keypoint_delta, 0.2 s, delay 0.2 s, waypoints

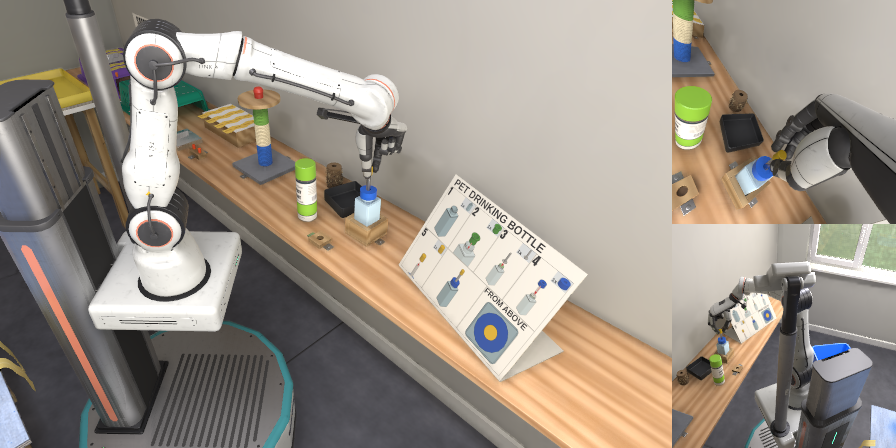R 88 620 1062, -1 100 8, 27 -7 96, 10, tips 23 50 176, 35 82 178, 8 81 177, -15 60 80, -31 59 72. Base. Camera 838, 0 60 80, 100 0 0

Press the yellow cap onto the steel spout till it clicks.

R500500500494501476507498522t499490500i499513499m500513500r500498508l501497506 B500500500
